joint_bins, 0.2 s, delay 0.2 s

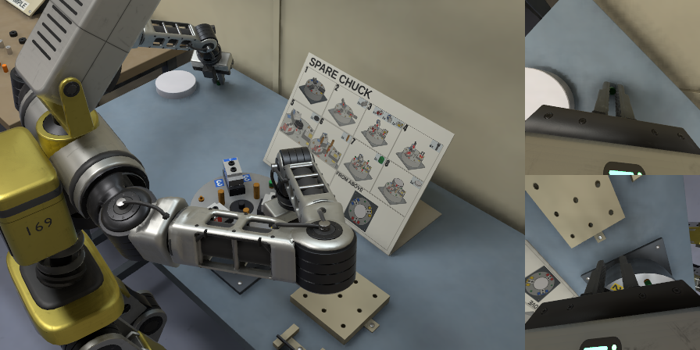R joints 106 57 -117 124 -91 74 -20, 360 -220 102, 0 0 -100, -100 9 0, 26. L joints 81 45 -107 49 -102 52 -125, 608 479 18, 33 27 -90, 64 -77 0, 12. Torso joints 418. Base. Camera -145 -853 1032, 41 61 -68, 82 -57 -1

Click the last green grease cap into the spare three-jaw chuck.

128 128 128 128 128 128 128 60 141 148 123 186 108 136 144 0 128 128 128 128
